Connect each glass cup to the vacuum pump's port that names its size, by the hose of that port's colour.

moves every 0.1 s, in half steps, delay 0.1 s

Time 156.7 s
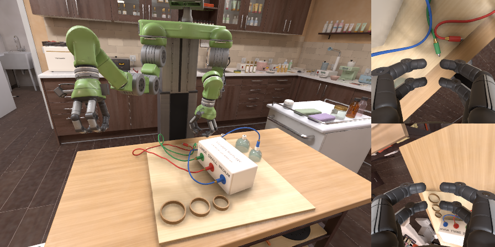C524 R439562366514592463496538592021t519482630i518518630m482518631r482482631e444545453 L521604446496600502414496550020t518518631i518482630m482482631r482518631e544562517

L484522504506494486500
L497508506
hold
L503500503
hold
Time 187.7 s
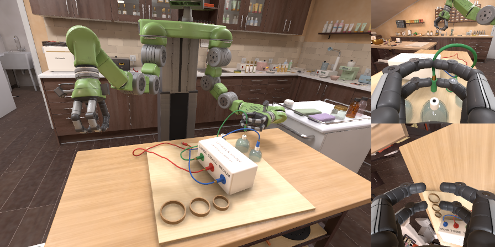C524 R439562366514592463496538592021t519482630i518518630m482518631r482482631e444545453 L572580438417497445445504583000t518507631i518493632m482491630r482513629e572582529

L500498503499480499500
L500500503500468500500
L498498504500460500500
L498500504500458500500
L498500504499456501500
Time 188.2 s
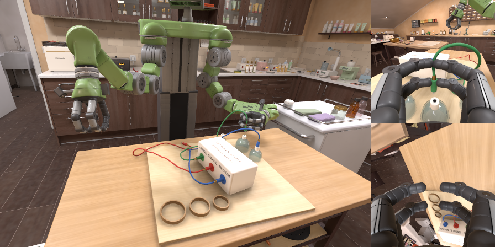C524 R439561366514592463496538592021t519482630i518518630m482518631r482482631e444545453 L572580437433498425425505567000t518506631i518493632m482491630r482512629e559585542

L500500503499456501500
L501498501500500500500
L501498501
hold
Li500535462
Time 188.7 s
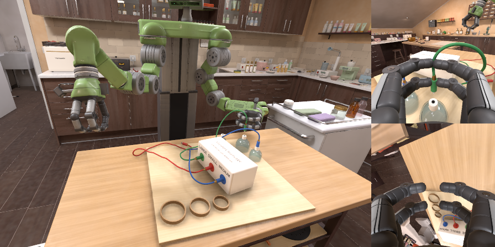C524 R439562366514592463496538592021t519482630i518518630m482518631r482482631e444545453 L572580437443498418418505557000t518506631i518493632m482491630r482513629e556585546

hold
hold
hold
hold
hold
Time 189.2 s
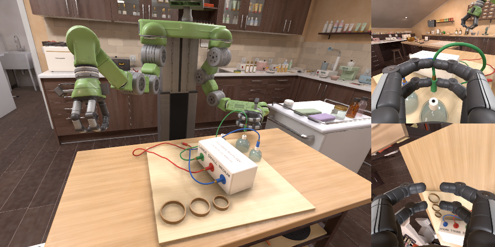C524 R439561366514592463496538592021t519482630i518518630m482518631r482482631e444545453 L572580437443498418418505557000t518506631i518493632m482491630r482513629e556585546

hold
hold
hold
hold
hold
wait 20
